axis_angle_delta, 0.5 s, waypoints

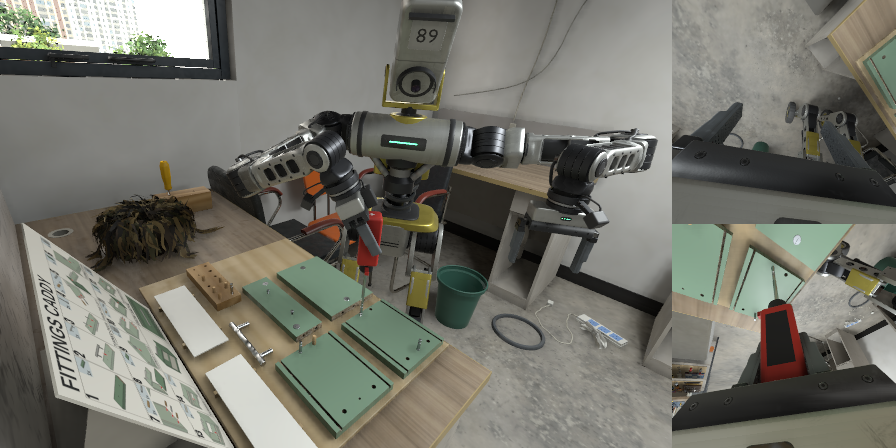R 419 -18 213, -10 51 -85, -98 -20 -1, 42. L 329 330 191, 0 0 -100, 0 -100 0, 110. Base. Camera 1017 34 533, -88 -20 -43, -24 97 6

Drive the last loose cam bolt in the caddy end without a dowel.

right position: 0.0 0.0 -1.3; rotation: -0.53 0.62 -0.58 0.7; gripper: 3.2
left position: 0.1 0.0 0.0; rotation: -0.07 1.00 0.02 0.1
base: 0.0 0.0 0.0
